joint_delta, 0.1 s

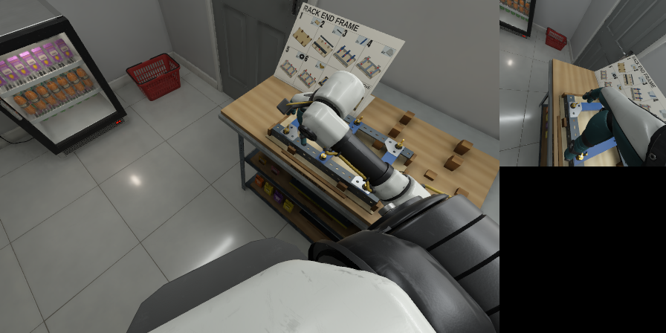R joints -4 45 132 25 -87 40, 401 -356 216, 0 0 -100, 97 -24 1, 96, tips 15 -13 123, 23 106 124, 6 107 125, -10 40 66, -21 39 59. Torso joints 440. Base. Head -26 57. Camera 52 -36 709, 48 -23 -84, -44 -90 0

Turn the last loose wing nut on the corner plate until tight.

R480466546442436551500t500500501i500500500m500500499r500501499l500501500 B500500500
